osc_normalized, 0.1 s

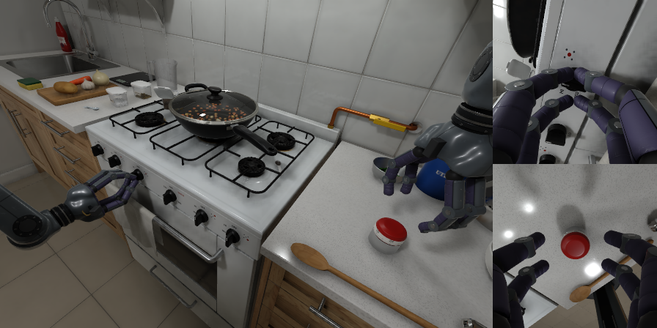R 712 -401 1035, 0 0 -100, -69 -72 0, 79, tips 22 -49 176, 22 49 176, -22 49 176, -22 -49 176. L 508 331 837, 100 0 0, 0 -27 -96, 0, tips 22 7 176, 22 -10 176, -22 -10 176, -22 8 176. Camera 224 -290 1352, 69 43 -58, 57 -82 8

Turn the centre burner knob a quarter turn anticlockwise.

[0.000, 0.000, 0.000, 0.000, 0.000, 0.000, -0.05, 0.000, 0.000, 0.000, 0.000, 0.000, 0.000, 0.000, 0.000, 0.000, 0.000, 0.000, 0.000, 0.021, -0.002, 0.001, 0.000, 0.000, 0.000, 1.00, 0.000, -0.018, -0.011, 0.000, 0.007, -0.010, 0.000, 0.002, -0.012, 0.000, -0.016, -0.012]
